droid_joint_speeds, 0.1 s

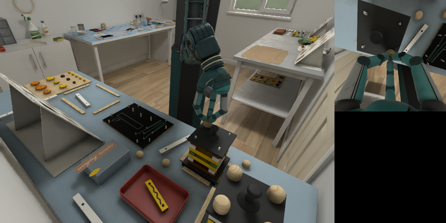R joints -11 2 121 25 -84 145, 432 116 164, 11 4 -99, -63 -77 -10, 10, tips 0 -13 152, 12 7 152, -11 7 153. Torso joints 798. Base. Camera 899 75 501, -80 -17 -58, -23 97 3

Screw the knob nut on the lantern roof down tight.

[0.21, 0.38, -0.43, 0.91, -1.13, -1.71, 0.87, 0.000, 0.000, 0.000, 0.033, 0.020, 0.000, -0.027, 0.018, -0.005, 0.000, 0.000, 0.000, 0.00]
